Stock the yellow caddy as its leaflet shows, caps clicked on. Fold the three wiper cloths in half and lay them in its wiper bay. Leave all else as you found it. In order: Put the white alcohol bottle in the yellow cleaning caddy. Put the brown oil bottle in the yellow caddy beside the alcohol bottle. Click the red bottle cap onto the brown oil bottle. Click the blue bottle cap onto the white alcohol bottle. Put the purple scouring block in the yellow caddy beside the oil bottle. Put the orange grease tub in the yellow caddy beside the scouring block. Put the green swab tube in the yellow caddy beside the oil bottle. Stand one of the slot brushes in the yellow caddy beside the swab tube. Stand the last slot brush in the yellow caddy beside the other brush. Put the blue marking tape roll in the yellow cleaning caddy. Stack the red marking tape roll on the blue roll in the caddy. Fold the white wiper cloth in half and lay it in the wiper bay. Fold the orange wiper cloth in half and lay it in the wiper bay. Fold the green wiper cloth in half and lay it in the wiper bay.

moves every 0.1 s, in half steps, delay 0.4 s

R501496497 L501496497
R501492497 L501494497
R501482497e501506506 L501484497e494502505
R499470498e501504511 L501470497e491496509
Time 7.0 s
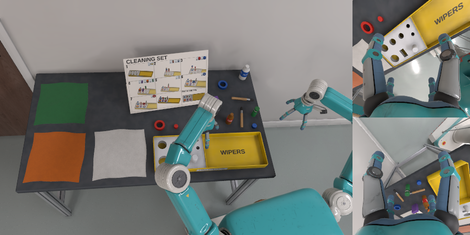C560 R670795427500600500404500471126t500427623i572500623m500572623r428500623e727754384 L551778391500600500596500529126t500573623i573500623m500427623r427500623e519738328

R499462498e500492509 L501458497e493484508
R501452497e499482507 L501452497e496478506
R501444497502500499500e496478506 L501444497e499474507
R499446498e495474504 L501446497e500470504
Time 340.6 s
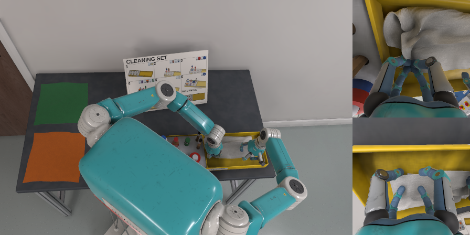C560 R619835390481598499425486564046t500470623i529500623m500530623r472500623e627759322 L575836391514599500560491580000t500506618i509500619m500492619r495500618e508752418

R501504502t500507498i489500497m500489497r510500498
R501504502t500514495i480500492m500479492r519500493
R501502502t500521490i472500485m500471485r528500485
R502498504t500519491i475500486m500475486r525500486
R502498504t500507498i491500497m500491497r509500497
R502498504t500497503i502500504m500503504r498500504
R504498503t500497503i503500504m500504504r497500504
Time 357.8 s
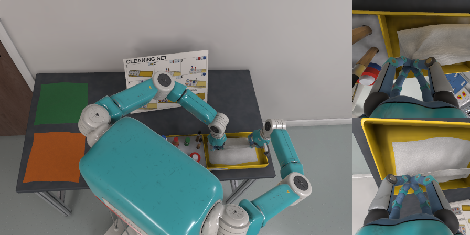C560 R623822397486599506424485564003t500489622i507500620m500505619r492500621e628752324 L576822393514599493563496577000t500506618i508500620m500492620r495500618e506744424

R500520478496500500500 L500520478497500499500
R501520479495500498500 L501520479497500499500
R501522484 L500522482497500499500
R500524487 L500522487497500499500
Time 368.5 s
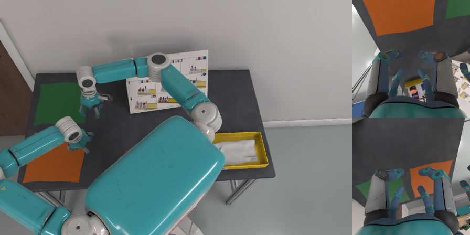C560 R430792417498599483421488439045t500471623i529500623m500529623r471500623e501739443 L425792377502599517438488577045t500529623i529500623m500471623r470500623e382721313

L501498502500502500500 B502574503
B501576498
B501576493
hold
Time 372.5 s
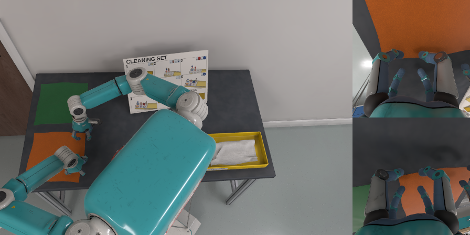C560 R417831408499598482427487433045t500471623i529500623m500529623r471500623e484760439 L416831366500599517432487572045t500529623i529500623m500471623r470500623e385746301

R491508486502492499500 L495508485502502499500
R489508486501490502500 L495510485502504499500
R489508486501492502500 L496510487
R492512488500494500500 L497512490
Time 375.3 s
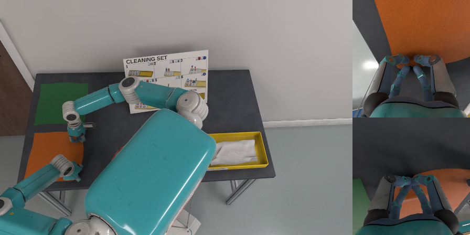C560 R411838405501598483434487426000t500493616i505500616m500507617r495500616e477762429 L412838360501598518434487574017t500517622i514500621m500487621r485500622e383749295

R497498504t500495505i505500506m500504505r495500506 L498498496t500499500i497500499m500504499r502500500
Rt500497504m500502504 Lt500488493i483500490m500517489r518500489
R499500503t500500503i498500502m500498501r501500502 L497502495t500480486i473500480m500527479r528500479
Rt500501502i495500500m500496500r503500501 Lt500502501i503500502m500498501r498500501
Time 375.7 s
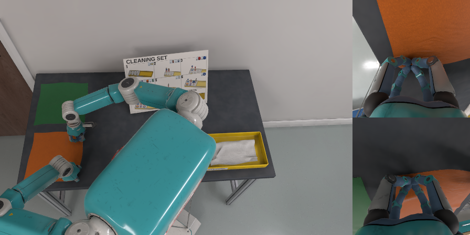C560 R410839406501598483434487426001t500492618i505500617m500506618r495500617e477762428 L411838359501598518434487574006t500510620i510500620m500491620r491500619e383749294

Rt500503502i494500500m500495500r503500501 Lt500498499i492500496m500509495r508500496
Rt500503501i494500500m500495500r504500501 Lt500493496i481500488m500520487r516500489
Rt500499500i492500501m500493500r506500501 Lt500486490i475500481m500526480r524500481
Ri491500500m500491501r507500502 Lr522500483
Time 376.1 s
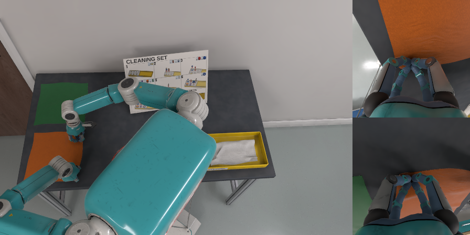C560 R410838406501598482434487426006t500490622i510500623m500510623r492500622e476762428 L411838359501598518434487574000t500506619i508500620m500492620r493500620e383749294

Ri492500499m500490499r508500500 Lt500487491
Rt500511495i483500489m500482488r514500490
Rt500519490i471500478m500471476r524500479
Rt500524484i464500466m500464465r531500468
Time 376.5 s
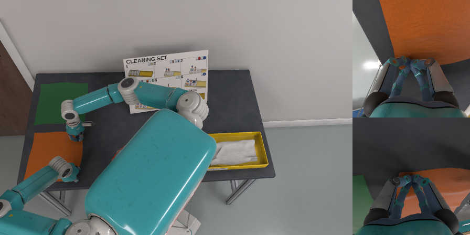C560 R410838406501598483434487426004t500492624i507500626m500509625r494500625e476762428 L410838358500598518434487574000t500505619i508500620m500493621r495500619e383749293

Ri465500468m500465467r531500470
Rt500521485i465500470m500466470r531500472
R501500502t500520486i467500472m500467472r529500474
R501488502t500513492i478500483m500477483r519500485
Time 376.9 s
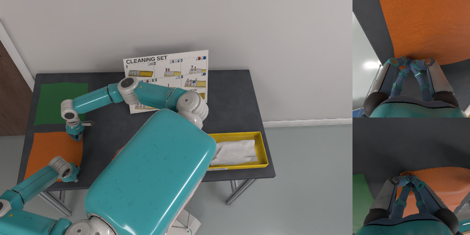C560 R409837406500598482434487426001t500493623i505500627m500507627r497500625e476762428 L411838358500598518434487574000t500504618i507500620m500493620r495500619e383749294

R502478499t500501498i497500494m500495494r501500496
R503482496t500495501i506500498m500504498r492500500
R503492496i507500498m500504498r492500500
R503496496t500495501i507500500m500505499r492500501
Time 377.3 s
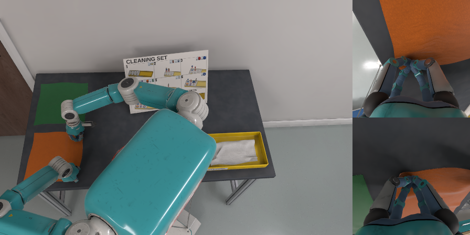C560 R410838406501598482434487426000t500494622i505500625m500507625r497500624e476762428 L410838358500598518434487574000t500504618i507500620m500493620r495500619e383749294

R503496496t500495500i507500500m500506500r493500500
R504498494t500495500i506500500r494500500
Rt500495500i506500500m500506500r494500500
R503496496t500496500r495500500
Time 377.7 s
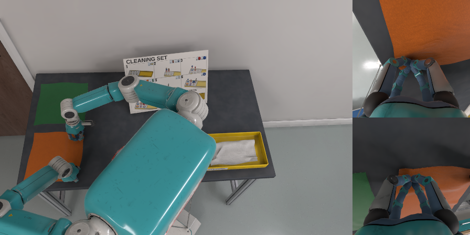C560 R410835406500598483434487426007t500489623i509500623m500510623r491500623e477761430 L410838358501598518434487574000t500504618i507500620m500493620r495500619e383749294

R503496496t500495500i506500500m500506500r494500500
R503496496t500496500
R503496496t500495500i506500500m500506500r494500500
R505496496
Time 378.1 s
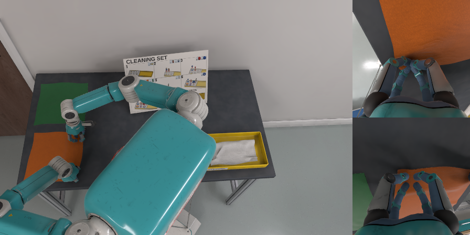C560 R410835405501598483434487426019t500483623i516500623m500516623r484500623e477761430 L410838358501598518434487574000t500504618i507500620m500493620r495500619e383749294

R504498494t500495500i505500500m500505500r495500500
R502498495m500504500
R502496495t500495500i505500500m500505500r495500500
R503496496m500504500
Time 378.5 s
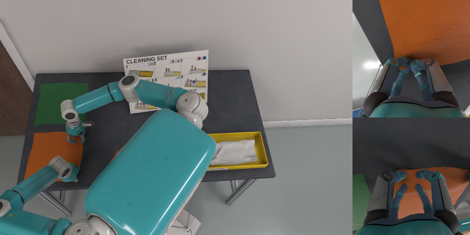C560 R411834405500598483434487426030t500478623i522500623m500522623r478500623e477761430 L410838358501598518434487574000t500504618i507500620m500493620r495500619e383749294

R504496498
hold
hold
R501498497500504500500
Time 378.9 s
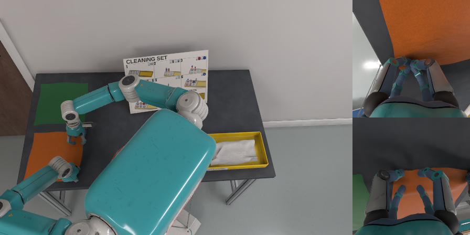C560 R411834403500598483434487426041t500473623i527500623m500527623r473500623e477761430 L410838358501598518434487574000t500504618i507500620m500493620r495500619e383749294

R500500496500508500500
R498500492498510501500
R497502490498512501500
R500502491497514499500
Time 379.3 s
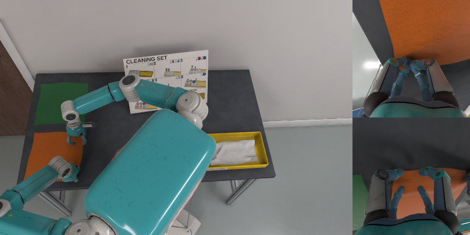C560 R411834403500598483434487426045t500471623i529500623m500529623r471500623e478761431 L410838358501598518434487574000t500504618i507500620m500493620r495500619e383749294

R501504493497514499500
R500510496500508500500
R499514498
hold
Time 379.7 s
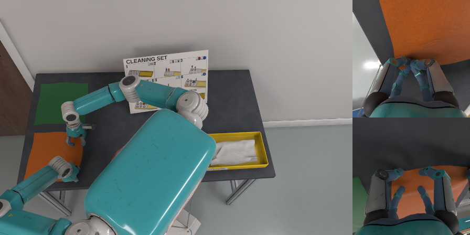C560 R411835402499598482429486431046t500471623i529500623m500530623r471500623e478761430 L410838358501598518434487574000t500504618i507500620m500493620r495500619e383749294

R502502499
hold
Rr500500501
Rt500501500i498500500m500498500r502500500
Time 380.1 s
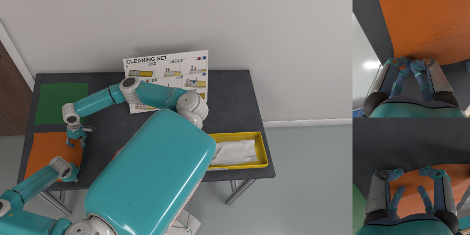C560 R411837401498598481425486436045t500471623i529500623m500530623r471500623e478763429 L410838358501598518434487574000t500504618i507500620m500493620r495500619e383749294

R500502500t500505498i493500498m500493498r506500498
R499502503t500511497i485500495m500485495r514500495
R496502502t500517494i477500490m500477490r523500490
R496500502t500520491i473500486m500473485r527500486 Li477500482
R497498504t500515492i480500489m500480489r521500489
Rt500490506i514500509m500514509r487500509
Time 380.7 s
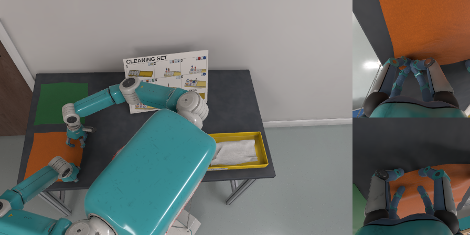C560 R411837401498598482425487436042t500472623i527500623m500527623r472500622e478763429 L410838358501598518434487574000t500504618i507500620m500493620r495500619e383749294

R499496503t500488507
R497498504t500491506i513500508m500511507r488500508
R497498504t500498502i500500501m500500501r499500501
R498500505t500498502i501500501m500501501r497500501
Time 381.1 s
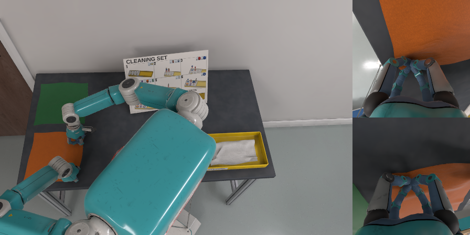C560 R410838402498598481425486436002t500491615i505500613m500507614r494500613e477763428 L410838358501598518434487574000t500504618i507500620m500493620r495500619e383749294

Rt500501500i495500498m500495498r504500499
Rt500504499i490500496m500491496r509500497
Rt500502499i493500497m500493497r507500498
Rt500496502i505500502m500505502r494500502
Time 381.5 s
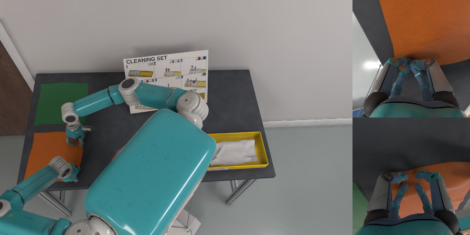C560 R409838402498598481425486436023t500482622i519500623m500519623r483500622e477763428 L410838358500598518434487574000t500504618i507500620m500493620r495500619e383749294

R499500498t500494503
Rt500493503
R502500499t500492503i505500501m500504501r495500501
R503492501t500492502r495500501
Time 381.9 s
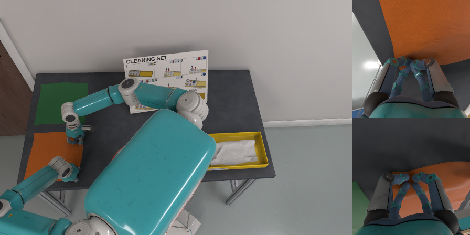C560 R409838403498598481425487436013t500485621i511500620m500512620r489500620e477763428 L410838358501598518434487574000t500504618i507500620m500493620r495500619e383749294

R503484501t500489502i504500500m500504500r492500501
R501484497t500491502r495500501
Rt500497500i504500500m500505500r496500500
R501496493i504500500m500504500
